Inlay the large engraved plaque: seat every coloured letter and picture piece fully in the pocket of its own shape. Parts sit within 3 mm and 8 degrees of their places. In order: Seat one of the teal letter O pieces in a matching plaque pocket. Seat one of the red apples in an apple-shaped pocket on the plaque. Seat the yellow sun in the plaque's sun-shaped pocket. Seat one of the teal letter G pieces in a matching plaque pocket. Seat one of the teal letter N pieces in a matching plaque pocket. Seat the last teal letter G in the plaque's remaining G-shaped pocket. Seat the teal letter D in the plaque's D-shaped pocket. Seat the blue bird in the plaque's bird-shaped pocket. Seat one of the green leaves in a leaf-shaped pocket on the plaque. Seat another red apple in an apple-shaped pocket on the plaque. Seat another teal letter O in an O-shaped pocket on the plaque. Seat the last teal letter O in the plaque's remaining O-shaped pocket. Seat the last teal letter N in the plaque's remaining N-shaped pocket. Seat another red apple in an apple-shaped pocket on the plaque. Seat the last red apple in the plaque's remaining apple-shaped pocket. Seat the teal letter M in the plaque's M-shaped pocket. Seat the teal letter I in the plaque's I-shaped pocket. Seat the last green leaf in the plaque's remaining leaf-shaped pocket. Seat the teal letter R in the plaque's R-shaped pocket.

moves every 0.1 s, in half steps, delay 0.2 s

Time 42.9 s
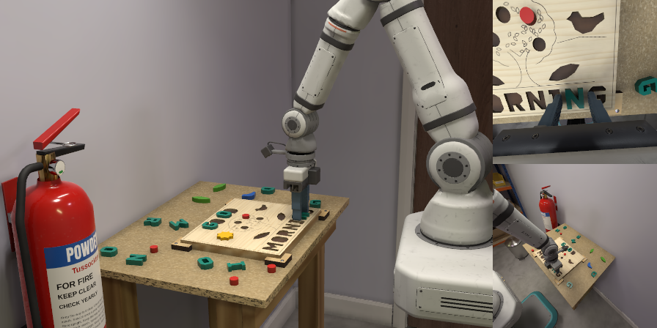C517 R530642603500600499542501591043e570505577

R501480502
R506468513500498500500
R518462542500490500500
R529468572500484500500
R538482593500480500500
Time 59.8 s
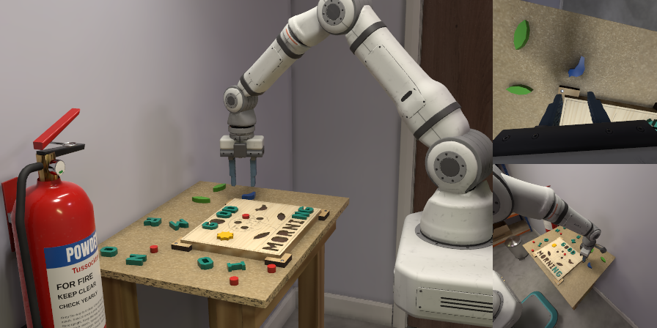C517 R497635648500600499599500490041e553523599

R506516513
hold
R500500500500500500500
hold
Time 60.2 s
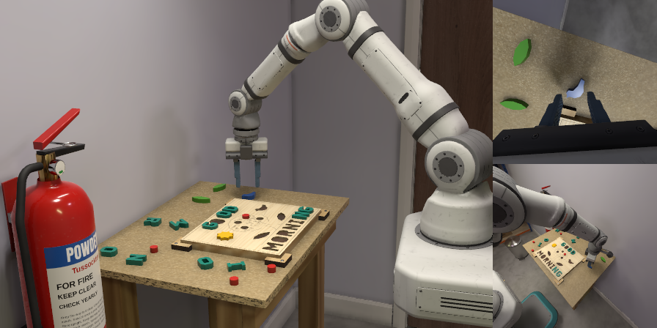C517 R499638653500600499600500495041e553526602

hold
R502512499500500500505
R502526499
R500534500
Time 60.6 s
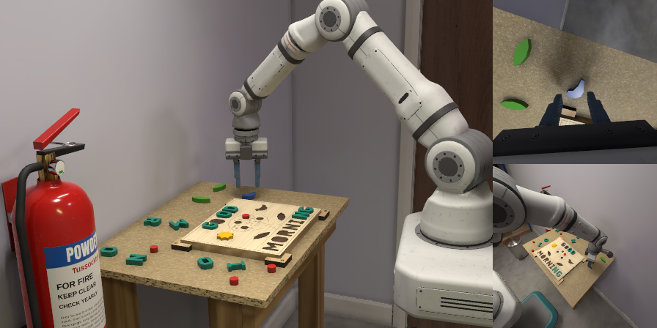C517 R499639653500600499600500495041e553526602

R500530500
R502520499
hold
hold
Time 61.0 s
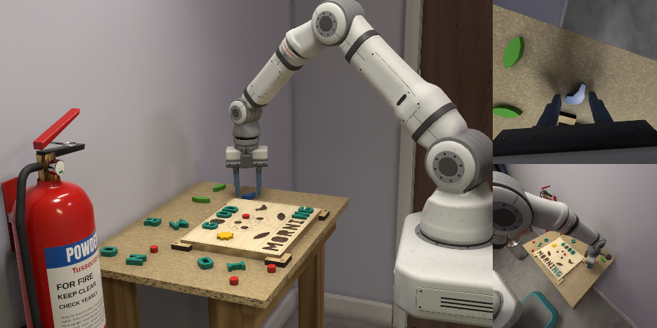C517 R499645653500600499600500495046e551528603

R500498500
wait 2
R500500500500500500460
R500500500500500500460
R500500500500500500460
R500498500500500500460
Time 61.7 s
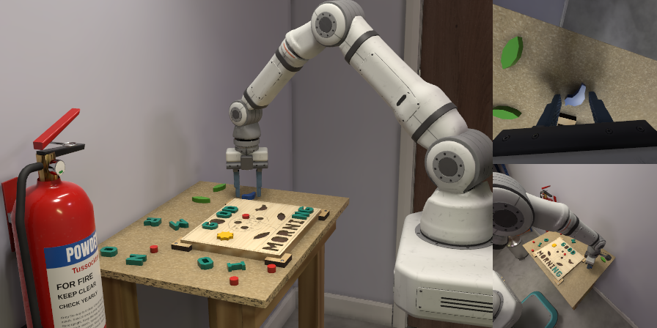C517 R499645653500600499600500495046e551529604

R500498500500500500466
hold
R500490500
R501474497
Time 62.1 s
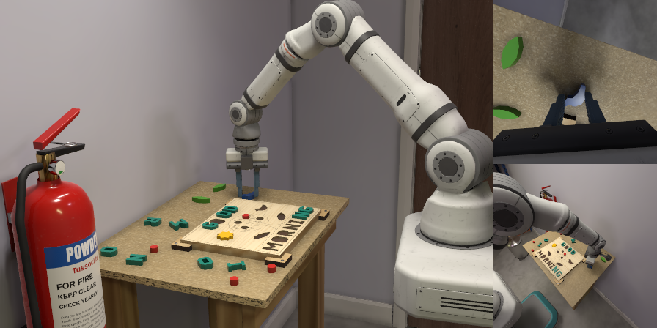C517 R499645653500600499600500495033e551529604

R505454481500494500500
R512444451500482500500
R520450420500472500500
R525472398500466500500
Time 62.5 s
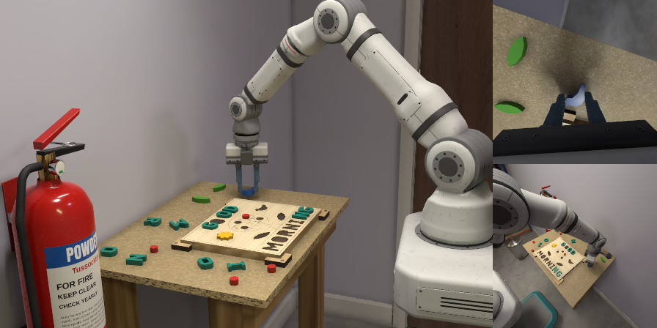C517 R499641651500600499600500497032e552526602

R527494390500464500500
R525506391499462498500
R521516412497470499500
R514526446498482501500
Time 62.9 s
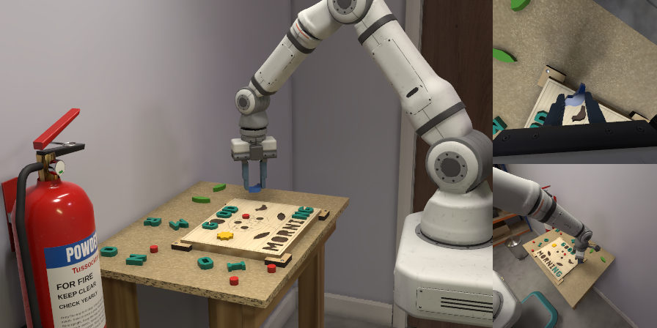C517 R503634632500600500598500519032e558515589

R506526478498492501500
hold
hold
hold
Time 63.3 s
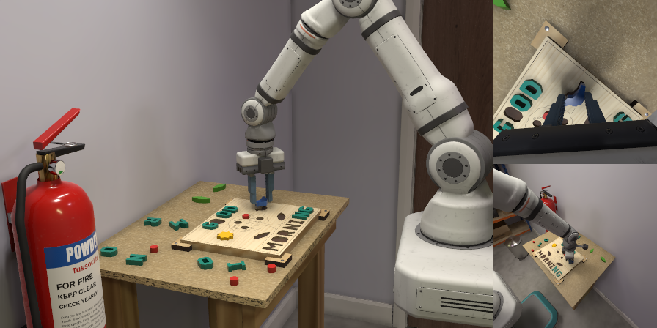C517 R506639620500600499594500534032e558513584

R500500500
R500502500500502500500
R500504500500504500500
R500506500500506500500
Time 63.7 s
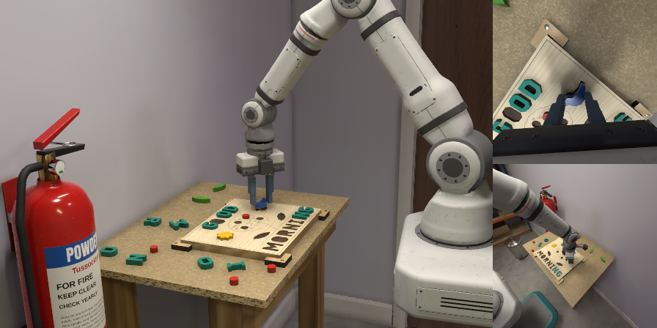C517 R506639620500600499594500534032e558513585

R500508500
R500510500
R500512500
R502510499
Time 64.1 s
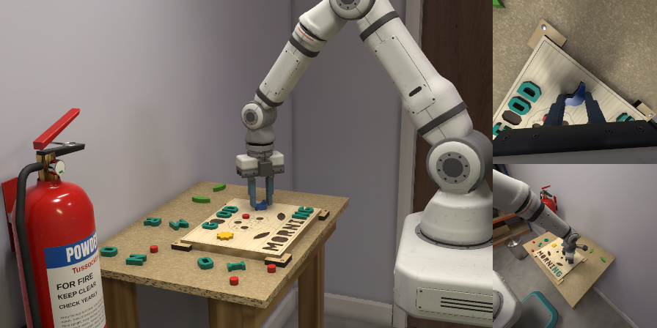C517 R506641620500600499595500531033e557514585

hold
R500500500
hold
hold
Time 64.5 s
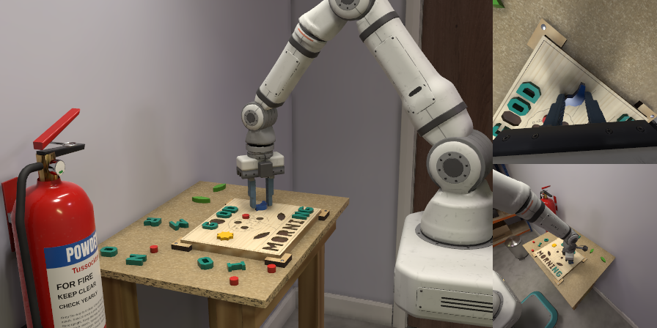C517 R506641620499600499595501531033e557514585

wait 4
R500500500
hold
R501500502
hold
R500502500
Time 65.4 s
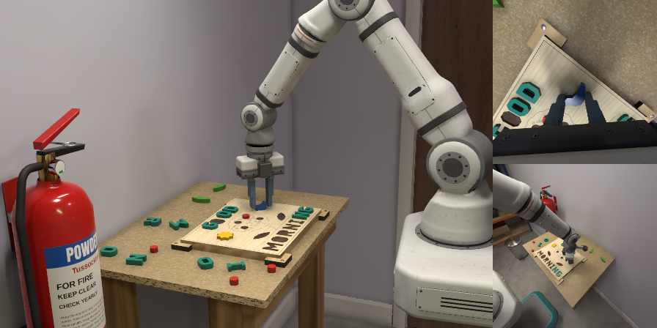C517 R506641620500600499595500531033e557514585

hold
R500506500
R500506500
hold
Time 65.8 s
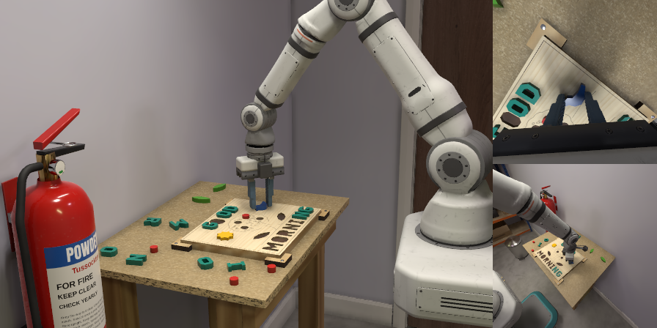C517 R506641620500600499595500531033e557514585

hold
R500496500
R500488500
R500486500
R500488500
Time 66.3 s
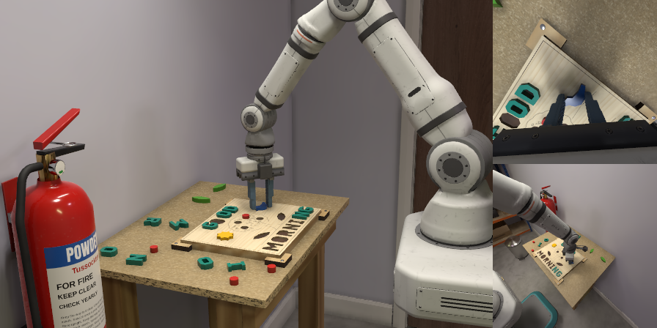C517 R506642620500600499595500531033e557514585

R500494500
hold
hold
hold
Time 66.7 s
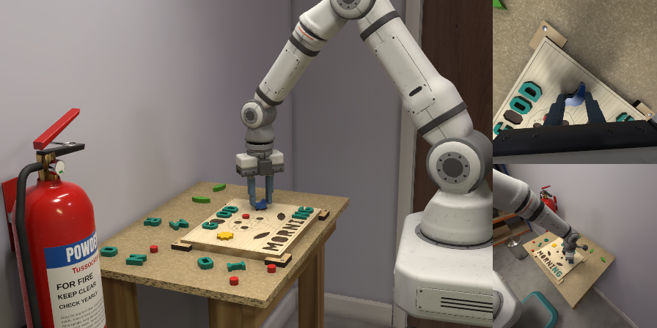C517 R506639620500600499595500531033e558513585

R500502500
R500504500500502500500
R500506500
R500510500
R500512500
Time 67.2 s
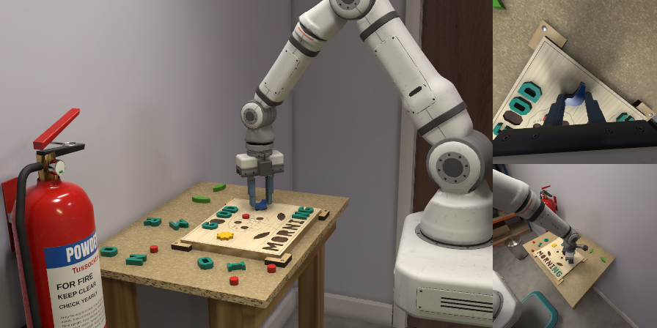C517 R506640620500600499595500530033e558513585

R502510499
hold
R502502499
hold
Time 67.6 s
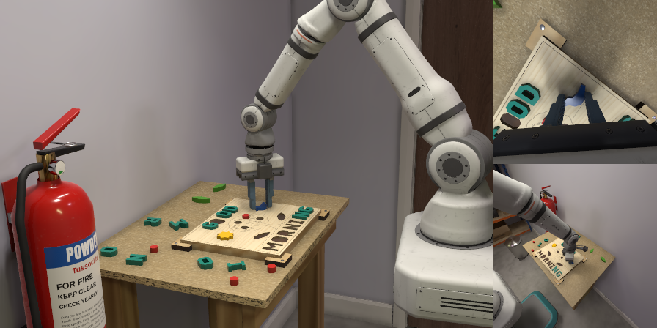C517 R506642620500600499595500530033e557514586

hold
R500502500500500500510
R500502500500500500506
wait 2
R500496500
R498480501
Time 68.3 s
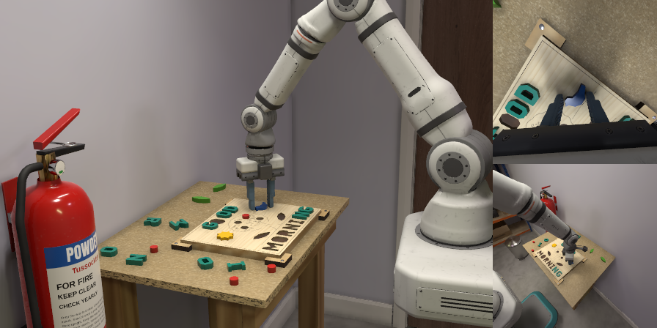C517 R506642620500600500595500530039e557514586

R492464506500496500500
R469458524500484500500
R444466542500472500500
R429482552500464500500
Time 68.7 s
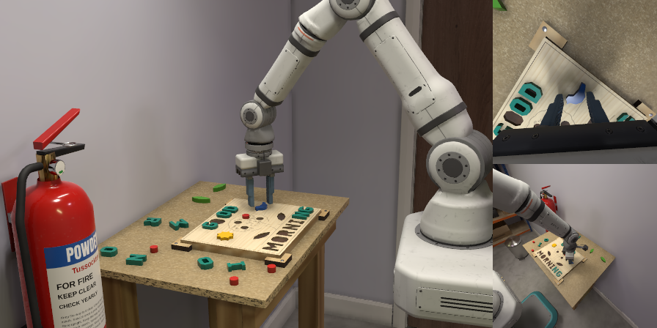C517 R505637621500600499595500532039e558513585

R426494556500462500500
R426498556500462500500
R424500557500460500500
R424502557500460500500
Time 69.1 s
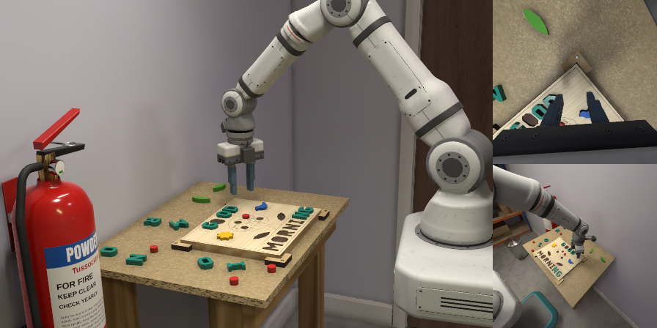C517 R491634631500600499583500555039e550521591

R426502556501462502500
R428508555501464502500
R434514548503466501500
R452522536502476499500
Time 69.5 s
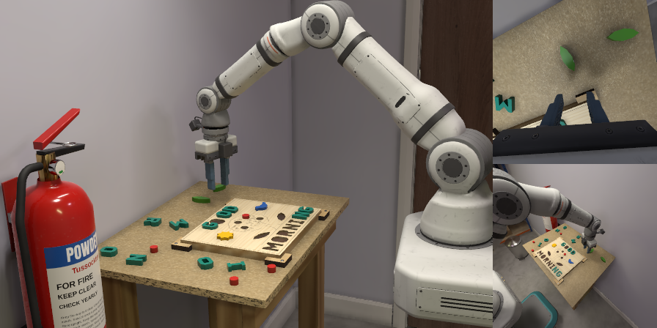C517 R477634642500600499567501574039e543530596

R473524518500486500500
R491516508501494502500
hold
R500500500
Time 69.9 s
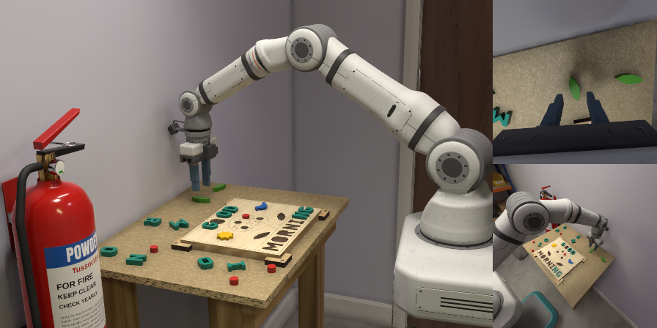C517 R467638649501600499553500585039e536542601

hold
R500504500500500500492
R501514497
R503524497
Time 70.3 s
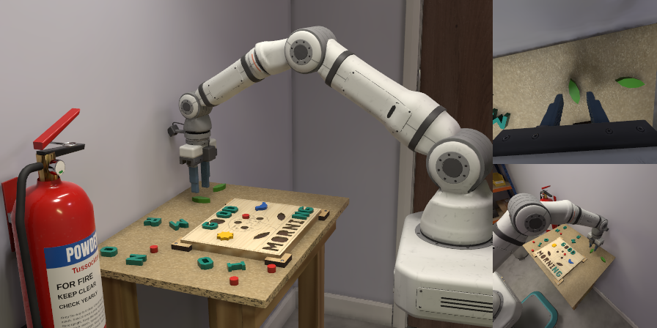C517 R466638650500600500552500585039e536543601

R501532497
R500530500
R500518500
hold
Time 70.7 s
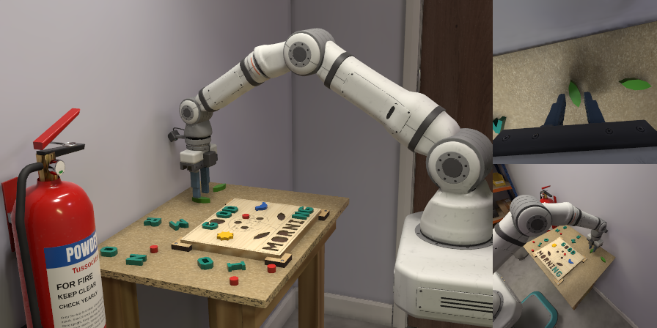C517 R467644649500600499552500585031e534545602

hold
hold
R500500500500500500470
hold
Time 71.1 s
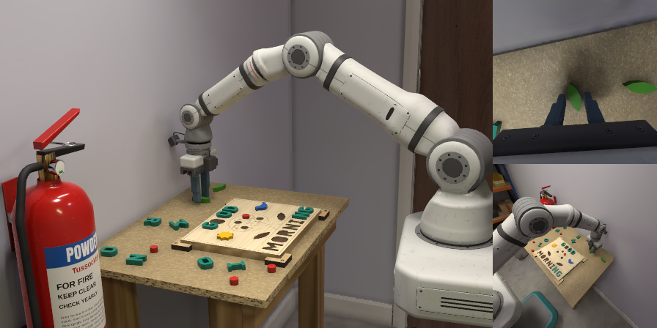C517 R467645649500600500552500585031e534545602

hold
hold
hold
hold
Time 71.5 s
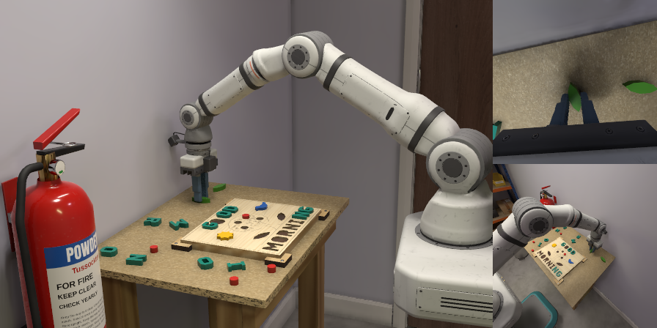C517 R467645649500600500552500585019e534545602

R500494500
R502478499
R506462493500496500500
R517448469500486500500
R529446442500474500500
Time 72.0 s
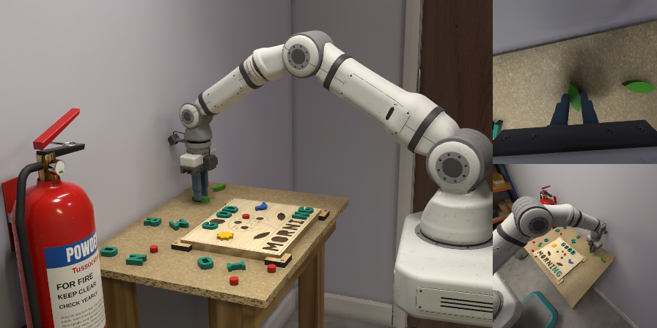C517 R467643649500600500552500586018e535543601

R540462422500466500500
R546484415500462500500
R547498412499462498500
R549498411497462499500
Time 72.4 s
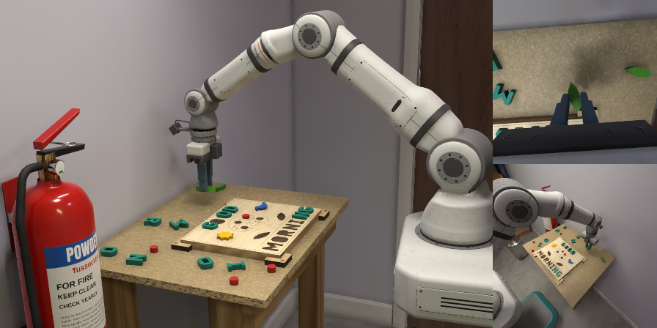C517 R473634637500600500534500594018e542529592

R549498411497462499500
R547498412500460500500
R546500410500460500500
R546498410500462500500
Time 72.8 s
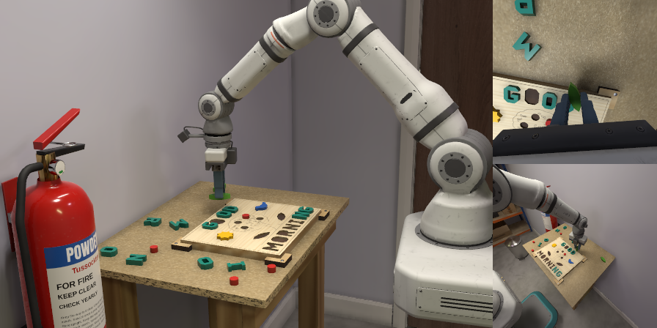C517 R483634619500600499507501600018e548519582

R547498412499462498500
R547498412499462498500
R547500412498460501500
R547500412498462501500
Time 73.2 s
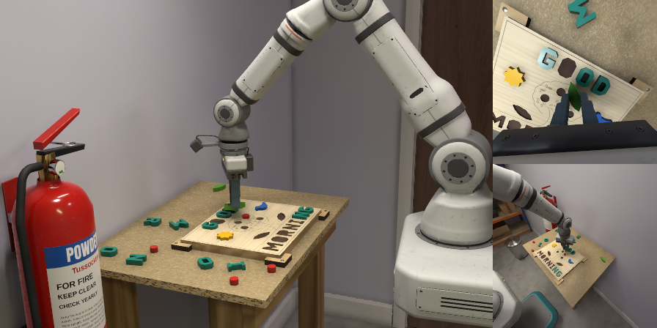C517 R491634602500600500483500599018e553513575

R546504415500462500500
R540510422499466498500
R529522446499476498500
R516528471498488501500
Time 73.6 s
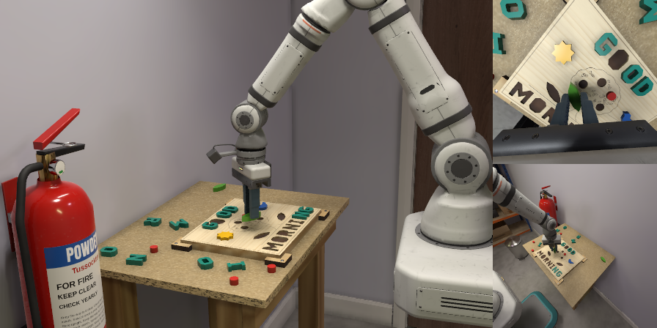C517 R502635582500600500453500588018e561506565

R505520491498496501500
hold
hold
hold
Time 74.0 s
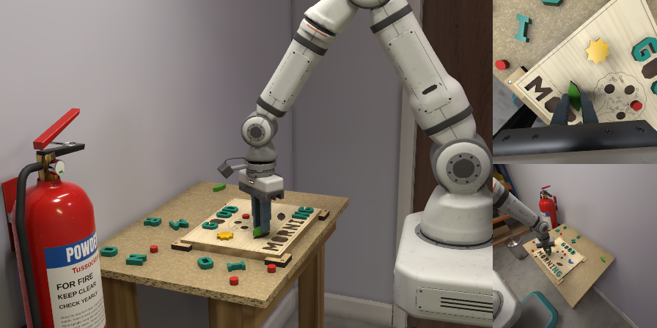C517 R505639577500600499446501584018e560507564

R500502500
R501504502
R503506501
R503508501
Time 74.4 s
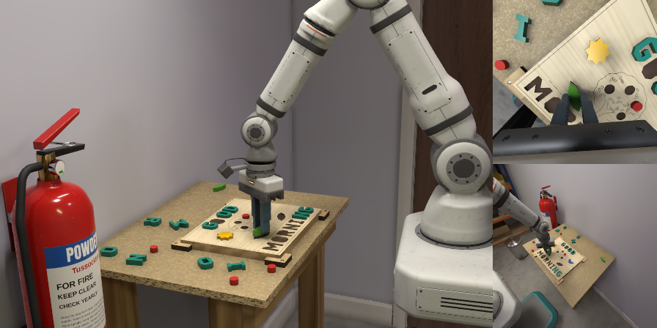C517 R505640577500600499446501584018e559507564

R500510500
R500508500
hold
hold
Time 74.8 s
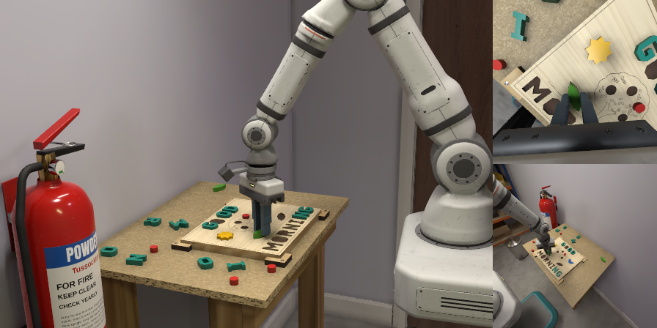C517 R505641577500600499446501584018e558508564

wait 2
R500504500
R500506500
hold
R500502500
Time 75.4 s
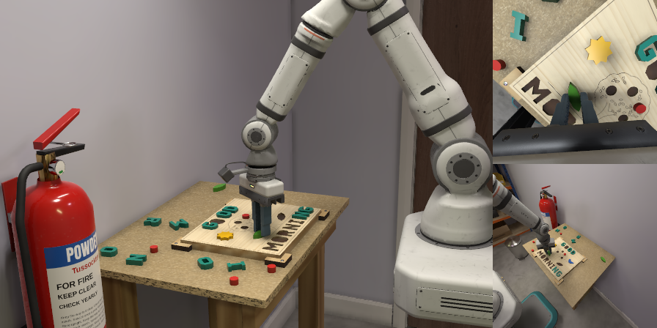C517 R505642577500600499446501584018e557508564

hold
hold
R500502500500500500510
R500502500500500500507
hold
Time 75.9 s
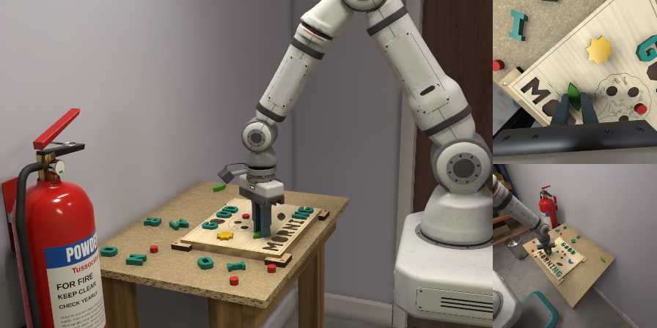C517 R505642577500600499446500584020e557508564

hold
R501490497
R501474497
R501462478500494500500
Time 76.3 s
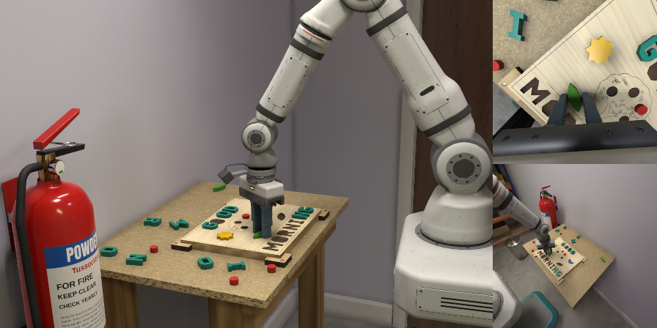C517 R505642577500600499446501584025e558508564

R506460443500486500500
R509470409500478500500
R512484392500474500500
R512498390500472500500
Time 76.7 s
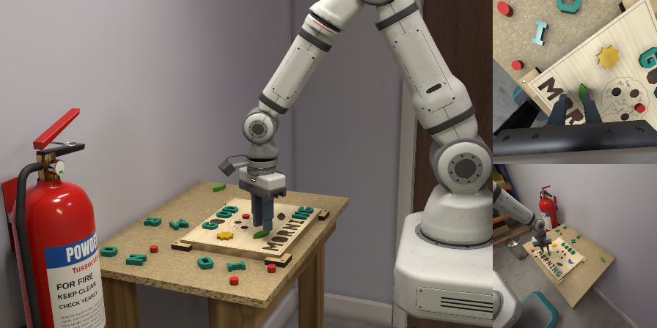C517 R506635566500600500439500579025e564504558

R511508393500472500500
R508514412498478501500
R506522443497486499500
R503524472
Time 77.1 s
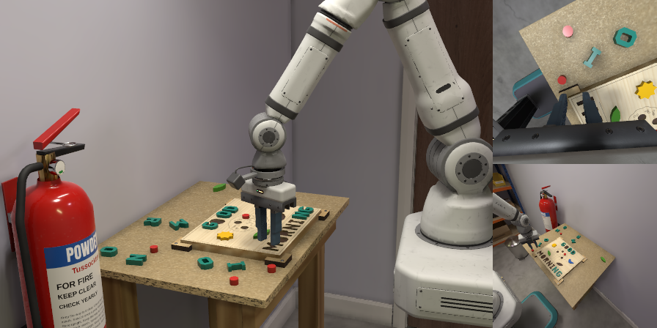C517 R508635547500600500426500568025e565503551

hold
hold
hold
R500500500500498500500
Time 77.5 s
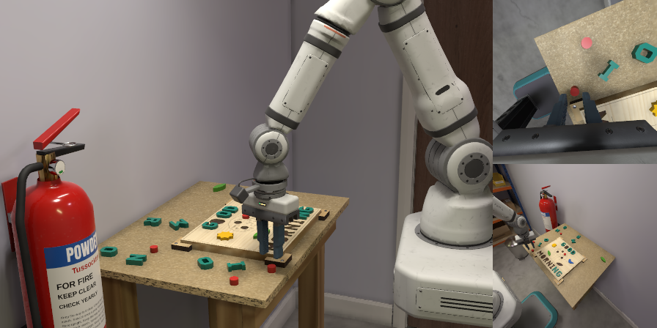C517 R509638542500600499424501565025e562505548

hold
hold
R500514500500500500504
R502528499
